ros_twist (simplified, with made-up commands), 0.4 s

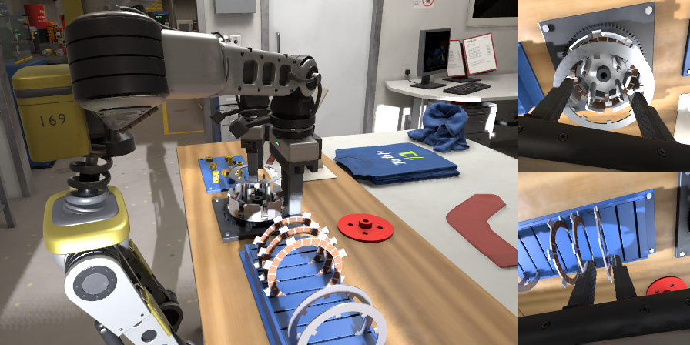R 279 -380 168, 0 0 -100, 18 98 0, 22. L 332 -113 121, 1 0 -100, 54 84 0, 79. Base. Camera -13 -915 468, 37 85 -37, 91 -41 -2

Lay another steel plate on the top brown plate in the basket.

right_twist: {linear: {x: 0.002, y: -0.001, z: -0.016}, angular: {x: 0.00, y: 0.00, z: 0.00}}
right_gripper: {position: 0.022}
left_twist: {linear: {x: 0.000, y: 0.000, z: -0.018}, angular: {x: 0.00, y: 0.00, z: -0.01}}
left_gripper: {position: 0.081}
cmd_vel: {linear: {x: 0.000, y: 0.000}, angular: {z: 0.000}}
